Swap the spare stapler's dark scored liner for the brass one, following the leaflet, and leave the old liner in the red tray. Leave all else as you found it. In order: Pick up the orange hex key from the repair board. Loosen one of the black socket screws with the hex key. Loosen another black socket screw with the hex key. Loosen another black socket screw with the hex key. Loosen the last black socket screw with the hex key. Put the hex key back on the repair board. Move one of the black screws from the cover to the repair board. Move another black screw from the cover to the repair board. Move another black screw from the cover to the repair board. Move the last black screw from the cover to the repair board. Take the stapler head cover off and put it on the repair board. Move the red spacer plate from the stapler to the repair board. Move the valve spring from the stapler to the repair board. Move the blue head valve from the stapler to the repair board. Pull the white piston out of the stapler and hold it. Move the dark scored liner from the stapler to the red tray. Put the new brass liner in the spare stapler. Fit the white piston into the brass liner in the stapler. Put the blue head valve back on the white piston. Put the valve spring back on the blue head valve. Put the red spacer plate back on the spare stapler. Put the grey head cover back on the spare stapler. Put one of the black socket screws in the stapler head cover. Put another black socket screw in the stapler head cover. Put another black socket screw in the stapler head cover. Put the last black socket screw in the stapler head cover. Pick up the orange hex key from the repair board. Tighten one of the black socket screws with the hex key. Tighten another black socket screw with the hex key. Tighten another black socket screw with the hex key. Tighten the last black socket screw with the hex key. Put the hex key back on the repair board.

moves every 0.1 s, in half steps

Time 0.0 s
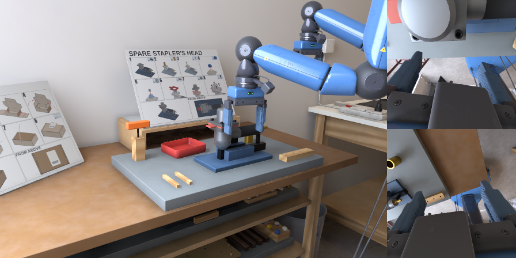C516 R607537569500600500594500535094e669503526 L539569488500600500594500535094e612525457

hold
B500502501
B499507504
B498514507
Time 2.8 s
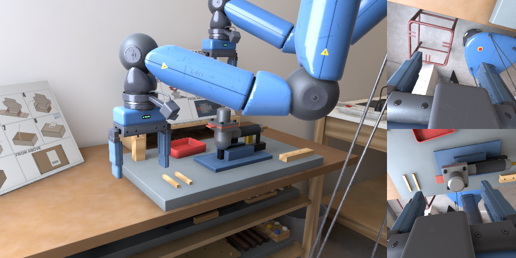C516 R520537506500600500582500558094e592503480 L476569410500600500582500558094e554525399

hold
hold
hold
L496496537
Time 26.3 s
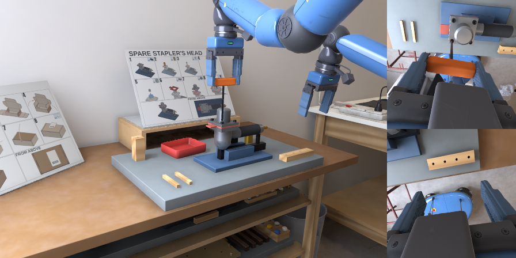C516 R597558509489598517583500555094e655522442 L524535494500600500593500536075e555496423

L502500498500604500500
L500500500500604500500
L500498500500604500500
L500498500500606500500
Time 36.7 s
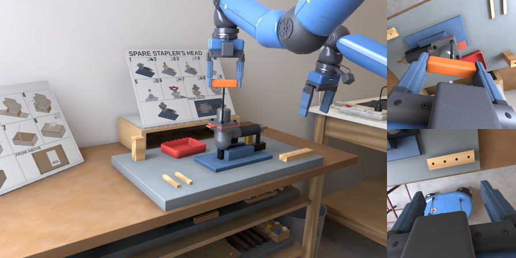C516 R597558509489598517583500555094e655522442 L524536494500600500401500486075e556497422

L502488500500488500500
L502488500500542500500
L502490498500586500500
L502496498500602500500
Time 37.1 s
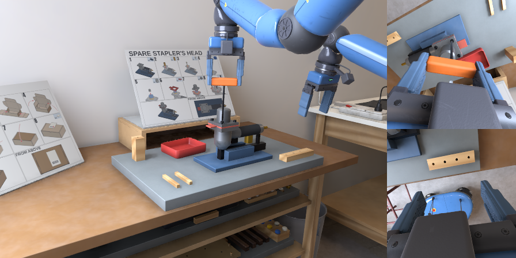C516 R597558509489598517583500555094e655522442 L524535494500600500401500512075e556497423

L500498500500604500500
L498500500500604500500
L498500500500604500500
L500500498500604500500
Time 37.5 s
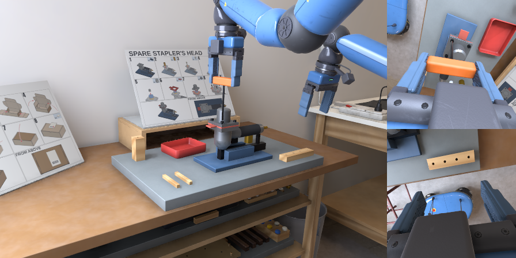C516 R597558509489598517583500555094e655522442 L524535494500600500440500580075e555496423

L502500498500606500500
L502498498500606500500
L500498500500604500500
L498498500500604502500
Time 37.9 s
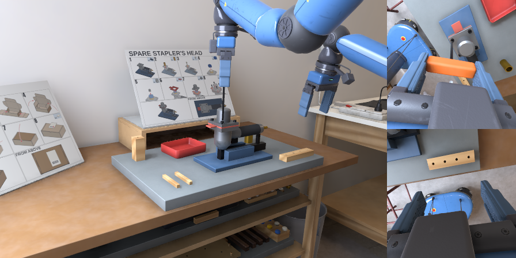C516 R597558509489598517583500555094e655522442 L524535494501600500518500598075e555496423

L500500500500604502500
L500500500500604500500
L500498500500606500500
L500498500500606500500
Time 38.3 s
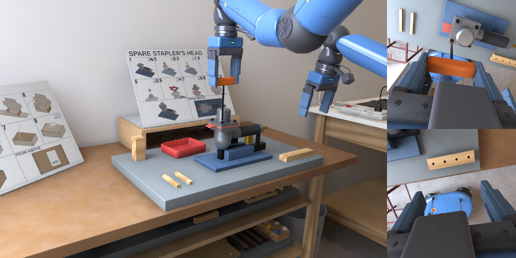C516 R597558509489598517583500555094e655522442 L524535494500600500584500554075e555497423

L500500498500604500500
L500500500500604500500
L500498500500604502500
L500498500500606502500
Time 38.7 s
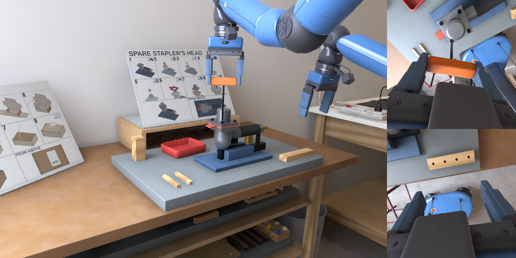C516 R597558509489598517583500555094e655522442 L524535494500600500597500477075e555497423

L500500500498604500500
L500500500500604500500
L502498500500604500500
L502498498500606500500
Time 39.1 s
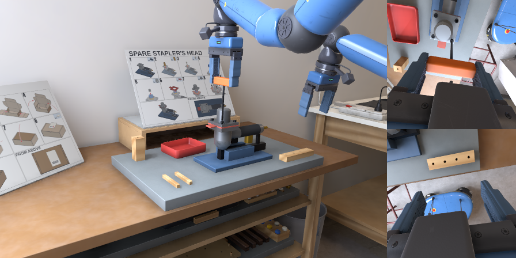C516 R597558509489598517583500555094e655522442 L524535494500600500550500414075e555496423

L500498500500606500500
L500500500500604500500
L500500500500598500500
L502504500500560500500
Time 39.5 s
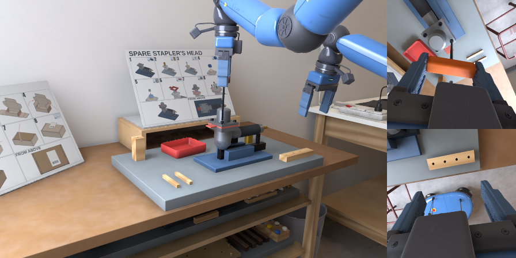C516 R597558509489598517583500555094e655522442 L524535494500600500473500404075e555496423

L500506500502520500500
L500508500
L500506498500500500500
L502504500
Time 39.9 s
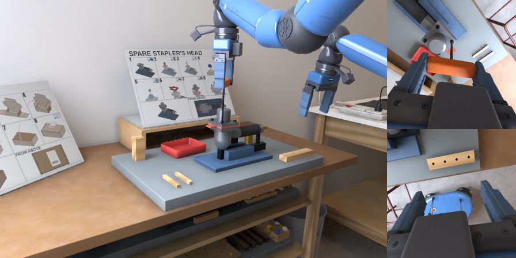C516 R597558509489598517583500555094e655522442 L524536494500600500465500406075e555497423

hold
hold
hold
L500502498500456500500
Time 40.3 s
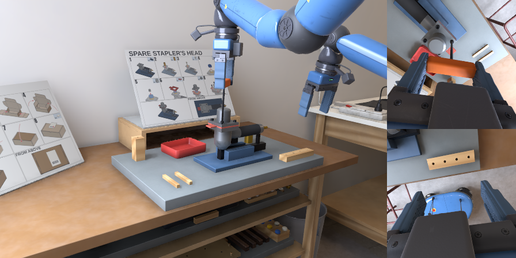C516 R597558509489598517583500555094e655522442 L524536494500600500465500406075e556497423

L500502498500410500500
L500502500500396498500
L500502500500396498500
L500502498500396500500
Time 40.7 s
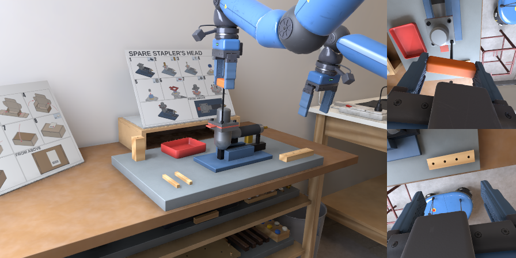C516 R597558509489598517583500555094e655522442 L524536494500600500536500407075e556497423

L500502498500394500500
L500502500500396498500
L500502500500396498500
L500502498500396500500
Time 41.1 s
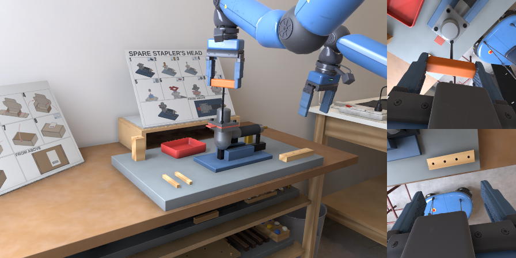C516 R597558509489598517583500555094e655522442 L524536494500600500592500461075e556497423

L500502498500396500500
L500502500500396498500
L500502500500396498500
L500502498500394500500
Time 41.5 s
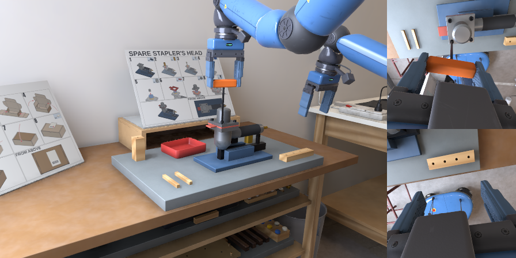C516 R597558509489598517583500555094e655522442 L524536494500600500592500539075e555497422

L500502498500394500500
L500502500500396498500
L500502500498396498500
L502502500500396500500
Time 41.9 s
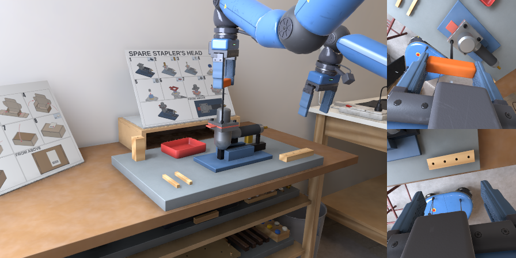C516 R597558509489598517583500555094e655522442 L524536494500600500536500593075e555497423

L502502498500396500500
L502502498500398498500
L500502500500396498500
L502502500500396498500
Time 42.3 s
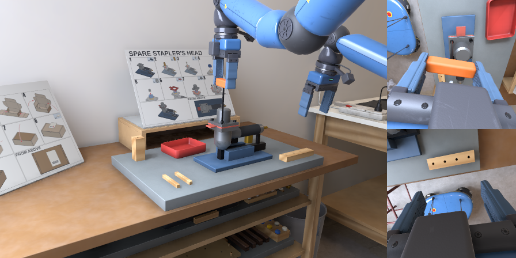C516 R597558509489598517583500555094e655522442 L524536494500600500457500590075e556497422

L502502500500398500500
L502502500500398500500
L500502500500396498500
L500502500500396498500
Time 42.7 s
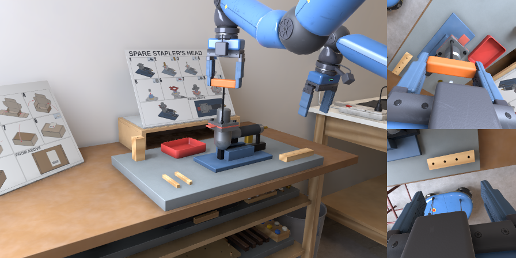C516 R597558509489598517583500555094e655522442 L524536494500600500405500532075e556497422

L500500500500404498500
L500490500500440500500
L500480500
L502482500500498500500
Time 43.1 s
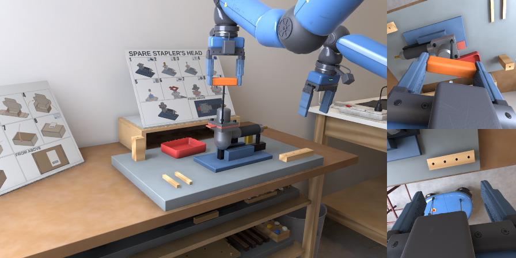C516 R597558509489598517583500555094e655522442 L524534494500600500401500486075e555497423

hold
hold
hold
L516500500500516500500
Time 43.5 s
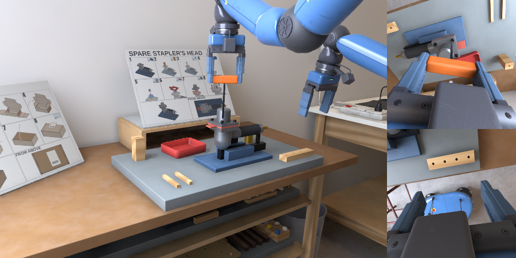C516 R597558509489598517583500555094e655522442 L524533494500600500401500486075e555496423

L534502500500532500500
L541502510500538500500
L538500520500538500500
L529498529500536500500
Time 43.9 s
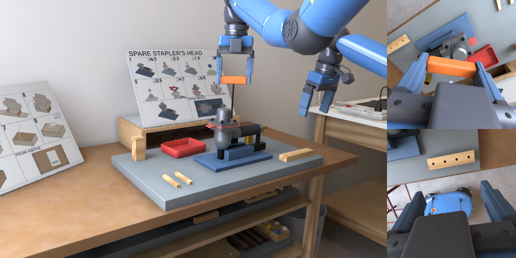C516 R597558509489598517583500555094e655522442 L532534496500600500401500513075e559497424

L519498532500542500500
L508500521500564500500
L501500506500586500500
L500498498500596500500
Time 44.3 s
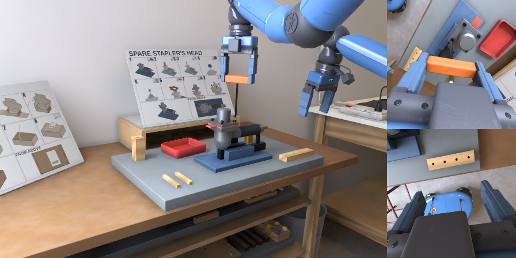C516 R597558509489598517583500555094e655522442 L535534501500600500419500558075e560494427

L500498498500600500500
L500500498500600500500
L500500498500598500500
L500500500500598500500
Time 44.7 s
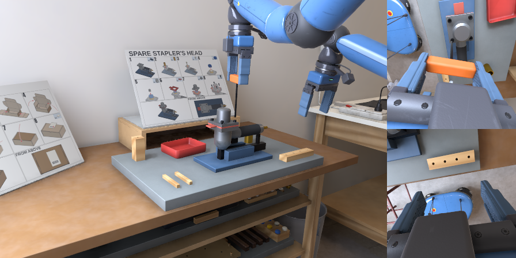C516 R597558509489598517583500555094e655522442 L535534500500600500483500598075e560494427

L500498500500600500500
L500498500500600500500
L500500498500598500500
L500500498500598500500
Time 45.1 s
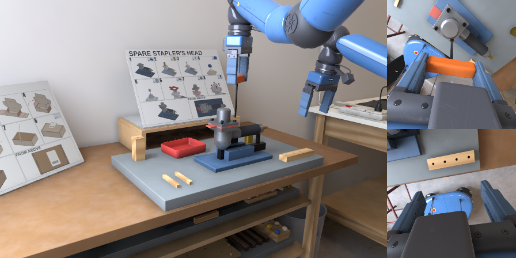C516 R597558509489598517583500555094e655522442 L535534501500600500556500583075e560494427

L500500500500600500500
L500498500500600500500
L500498500500598500500
L500500500500600502500
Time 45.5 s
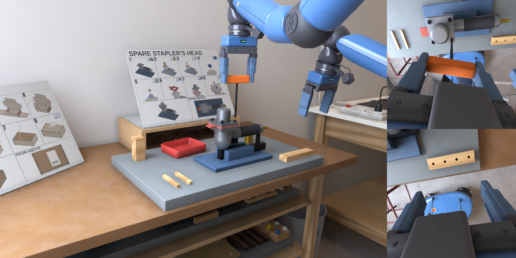C516 R597558509489598517583500555094e655522442 L535534501500600500598500520075e560494427

L500500500500600502500
L500498500500600500500
L500498500500598500500
L500500500500598500500
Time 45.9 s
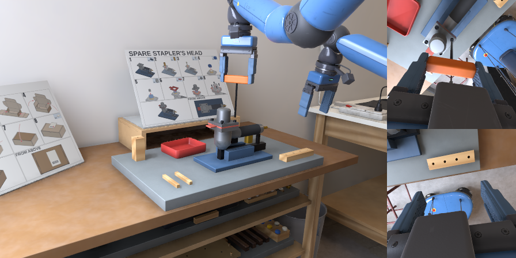C516 R597558509489598517583500555094e655522442 L534534501500600500584500446075e560494427

L500500500500600500500
L500498500500600500500
L502500500500598502500
L502500500500598502500
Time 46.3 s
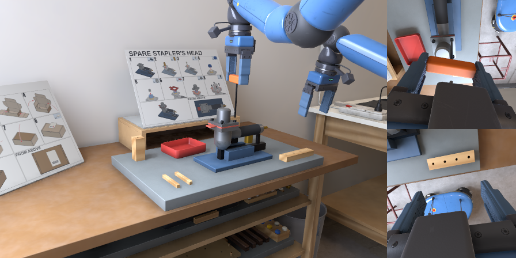C516 R597558509489598517583500555094e655522442 L534534501500600500523500403075e560494427

L500500500500600500500
L500498500500600500500
L500498500500600500500
L502500500500600500500
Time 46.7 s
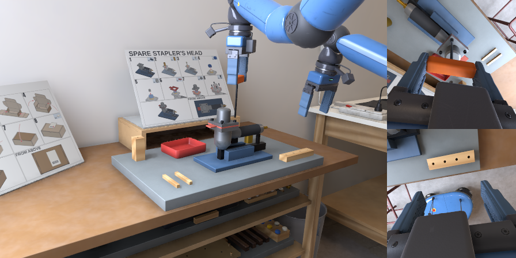C516 R597558509489598517583500555094e655522442 L535534501500600500448500415075e560494427

L502500498500592500500
L500500498500556500500
L500498500
hold
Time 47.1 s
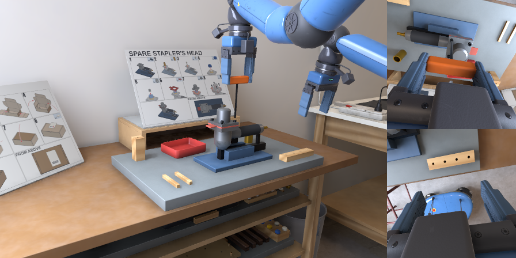C516 R597558509489598517583500555094e655522442 L535534501500600500416500445075e560494427

L500498500500500500500
hold
L500502500
L502510498
L502516498
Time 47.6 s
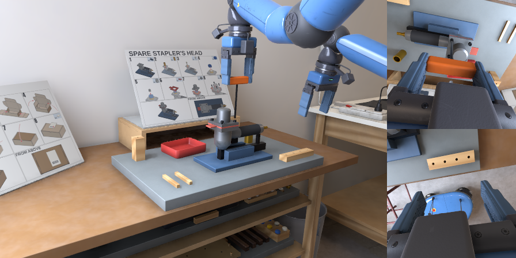C516 R597558509489598517583500555094e655522442 L535535501500600500416500445075e560494427

L500514500
L500508500
hold
hold
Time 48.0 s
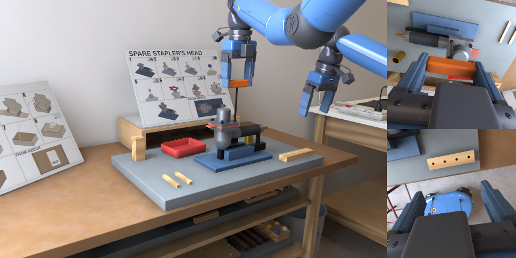C516 R597558509489598517583500555094e655522442 L535537501500600500416500445075e560495427

L500502500500456500500
L500502500500408500500
L500502498500394500500
L500502498500392500500
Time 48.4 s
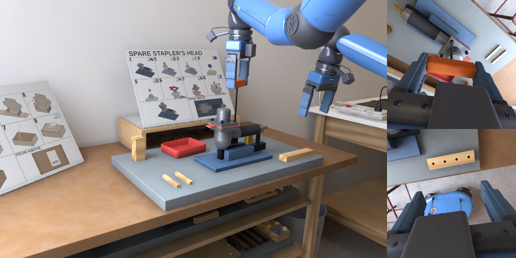C516 R597558509489598517583500555094e655522442 L535537501500600500448500415075e560495426

L500502498500392498500
L498502498500392498500
L500502498500392500500
L500502500498392500500
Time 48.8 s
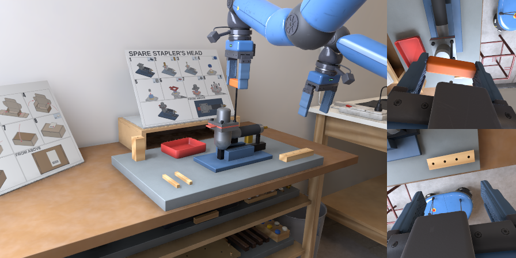C516 R597558509489598517583500555094e655522442 L534537501500600501538501407075e560495426

L500502500498392500500
L500502498500394500500
L500502498500394500500
L500502498500394498500
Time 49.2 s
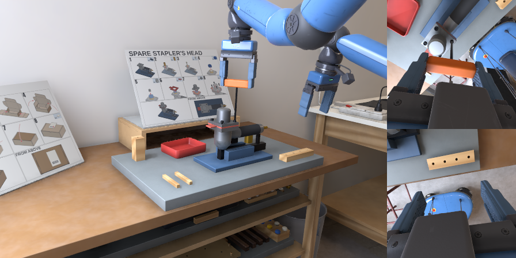C516 R597558509489598517583500555094e655522442 L535537501500600500594500466075e560495426

L500502498500394500500
L500502498500392500500
L500502498500392500500
L500502498498394498500
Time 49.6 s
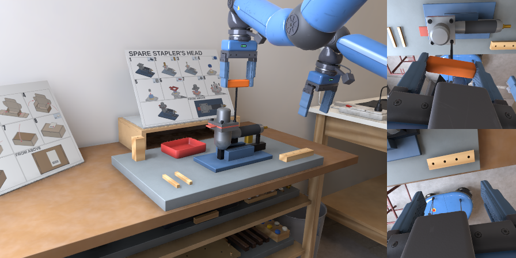C516 R597558509489598517583500555094e655522442 L535537501500600501589500546075e560495426

L500502498498394498500
L502502498500394500500
L502502498500392500500
L502502500500392498500
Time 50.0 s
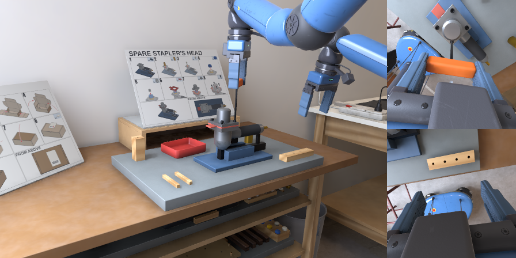C516 R597558509489598517583500555094e655522442 L535537501500600500526500596075e560495426

L500502500500394498500
L500502500498394498500
L502502500498394500500
L502502500500394500500
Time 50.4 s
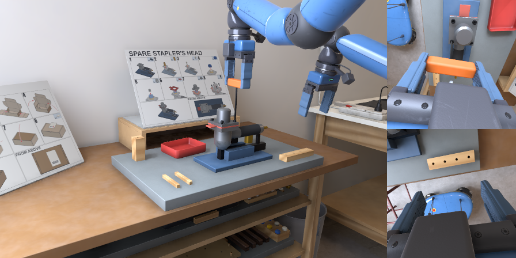C516 R597558509489598517583500555094e655522442 L535537501500600500447500585075e560495427

L500502498500392500500
L500502498500394498500
L500502500500394498500
L500502500500400500500
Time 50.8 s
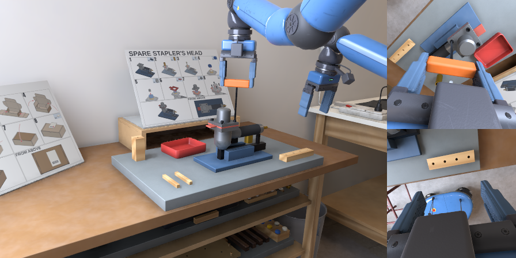C516 R597558509489598517583500555094e655522442 L535537501500600500402500518075e560495426

L502496500500440500500
L502488500500488500500
L502488500500542500500
L502488500500584500500
